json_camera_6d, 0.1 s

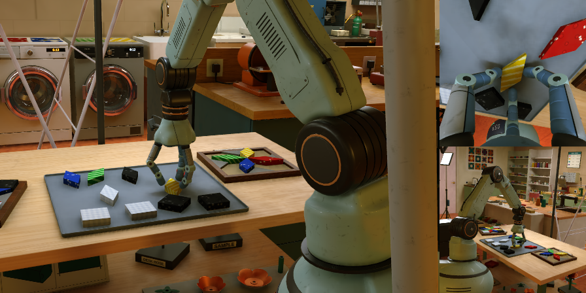R -107 77 1231, -3 96 28, 97 -3 23, 43, tips 0 -30 147, 26 15 146, -25 15 146. Base. Camera 1314, 4 -96 -29
{"arm": {"position": [-0.107, 0.077, 1.231], "rotation": [-0.230, -0.280, 0.932, 0.973, -0.033, 0.230], "gripper": 0.043, "thumb": [0.000, -0.030, 0.147], "index": [0.026, 0.015, 0.146], "middle": [-0.025, 0.015, 0.146]}, "base": [0.000, 0.000, 0.000]}

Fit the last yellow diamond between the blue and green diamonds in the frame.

{"arm": {"position": [-0.107, 0.080, 1.231], "rotation": [-0.230, -0.280, 0.932, 0.973, -0.033, 0.230], "gripper": 0.036, "thumb": [0.000, -0.024, 0.147], "index": [0.021, 0.013, 0.146], "middle": [-0.021, 0.012, 0.146]}, "base": [0.000, 0.000, 0.000]}
